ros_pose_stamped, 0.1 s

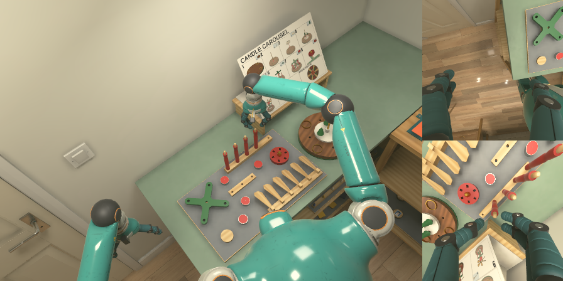R 571 -144 209, -2 -1 -100, 49 87 -2, 29, tips 0 -23 145, 12 22 147, -12 23 147. L 270 419 314, 1 1 -100, 0 -100 -1, 126, tips 0 75 145, 12 -74 147, -12 -74 147. Base. Camera -161 193 1286, 56 -11 -82, -38 -92 -14
right_pose: {position: {x: 0.5713, y: -0.1439, z: 0.2091}, orientation: {x: -0.253, y: -0.967, z: 0.009, w: 0.005}}
right_gripper: {position: 0.0287}
right_thumb: {thumb_x: 0.0000, thumb_y: -0.0233, thumb_z: 0.1454}
right_index: {index_x: 0.0115, index_y: 0.0223, index_z: 0.1466}
right_middle: {middle_x: -0.0115, middle_y: 0.0226, middle_z: 0.1466}
left_pose: {position: {x: 0.2703, y: 0.4188, z: 0.3139}, orientation: {x: -1.000, y: 0.000, z: -0.004, w: 0.004}}
left_gripper: {position: 0.1261}
left_thumb: {thumb_x: 0.0000, thumb_y: 0.0751, thumb_z: 0.1454}
left_index: {index_x: 0.0115, index_y: -0.0740, index_z: 0.1466}
left_middle: {middle_x: -0.0115, middle_y: -0.0740, middle_z: 0.1466}
base: {forward: 0.0000, left: 0.0000, turn_left: 0.000}

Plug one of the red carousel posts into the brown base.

right_pose: {position: {x: 0.5755, y: -0.1391, z: 0.1981}, orientation: {x: -0.255, y: -0.967, z: 0.008, w: 0.004}}
right_gripper: {position: 0.0289}
right_thumb: {thumb_x: 0.0000, thumb_y: -0.0241, thumb_z: 0.1453}
right_index: {index_x: 0.0115, index_y: 0.0222, index_z: 0.1467}
right_middle: {middle_x: -0.0115, middle_y: 0.0228, middle_z: 0.1470}
left_pose: {position: {x: 0.2701, y: 0.4182, z: 0.3141}, orientation: {x: -1.000, y: 0.000, z: -0.003, w: 0.004}}
base: {forward: 0.0001, left: 0.0001, turn_left: 0.000}
